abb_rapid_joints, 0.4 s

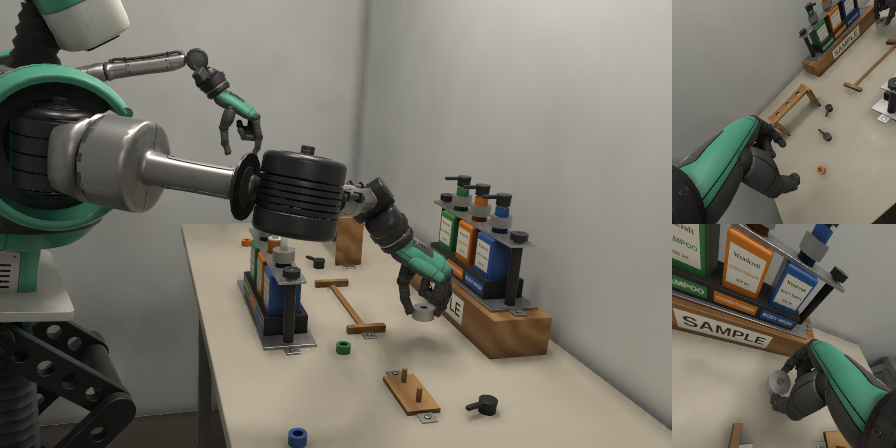R joints 93 45 -99 93 47 -70 96, 620 -216 860, 8 9 -99, 83 -55 1, 20, tips 15 22 124, 15 70 125, 7 45 63, -10 42 56, -22 42 51. L joints 123 83 -104 101 100 -64 -7, 515 378 1035, 0 0 -100, -91 42 0, 29, tips 16 -17 125, 15 -77 126, 6 -44 74, -10 -40 66, -21 -39 60. Torso joints 231. Base. Camera -45 -1045 1293, 48 83 -27, 87 -49 6
T_ROB_R: MoveAbsJ [93.2,45.1,-99.4,92.8,46.7,-69.8,95.5], vmax, fine, tool0;
T_ROB_R: g_MoveTo 19.9;
T_ROB_R: Set_thumb [14.5,22.4,124.0];
T_ROB_R: Set_index [14.9,69.6,125.2];
T_ROB_R: Set_middle [6.6,44.9,62.9];
T_ROB_R: Set_ring [-9.7,41.7,56.3];
T_ROB_R: Set_little [-21.9,41.6,51.2];
T_ROB_L: MoveAbsJ [123.1,82.9,-103.8,100.9,99.7,-63.7,-7.4], vmax, fine, tool0;
T_ROB_L: g_MoveTo 28.7;
T_ROB_L: Set_thumb [15.5,-16.6,124.5];
T_ROB_L: Set_index [14.9,-76.9,125.6];
T_ROB_L: Set_middle [6.1,-43.7,74.3];
T_ROB_L: Set_ring [-9.7,-39.9,66.3];
T_ROB_L: Set_little [-21.4,-38.6,59.7];
Set_torso [231.0];
Set_base [0.0,0.0,0.0];

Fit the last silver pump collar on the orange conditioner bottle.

T_ROB_R: MoveAbsJ [97.4,53.0,-98.0,106.0,54.5,-59.4,71.5], vmax, fine, tool0;
T_ROB_R: g_MoveTo 4.6;
T_ROB_R: Set_thumb [15.5,36.5,121.0];
T_ROB_R: Set_index [16.8,55.6,122.2];
T_ROB_R: Set_middle [6.6,45.0,63.5];
T_ROB_R: Set_ring [-9.8,43.0,55.7];
T_ROB_R: Set_little [-21.4,40.9,51.1];
T_ROB_L: MoveAbsJ [123.0,83.0,-103.9,100.9,99.6,-63.6,-7.4], vmax, fine, tool0;
T_ROB_L: g_MoveTo 28.6;
T_ROB_L: Set_thumb [15.3,-16.2,124.5];
T_ROB_L: Set_index [15.2,-76.5,125.6];
T_ROB_L: Set_middle [6.1,-43.7,73.9];
T_ROB_L: Set_ring [-9.8,-40.2,65.5];
T_ROB_L: Set_little [-21.0,-39.1,59.3];
Set_torso [232.0];
Set_base [0.1,0.0,0.0];
